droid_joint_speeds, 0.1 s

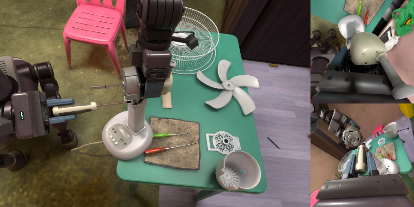R joints 66 6 -69 81 1 -7 85, 521 325 1026, 21 98 -4, 85 -21 -49, 25. L joints 65 102 -73 103 107 -58 91, 531 517 1053, 20 -14 -97, 96 -19 22, 74. Torso joints 247. Camera 788 368 1447, -42 30 -86, 43 90 10

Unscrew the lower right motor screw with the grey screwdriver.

[-0.05, -0.01, 0.06, 0.02, 0.47, -0.04, 0.35, 1.00, 0.00, 0.00, 0.00, 0.00, 0.00, 0.00, 0.00, 0.31, 0.000]
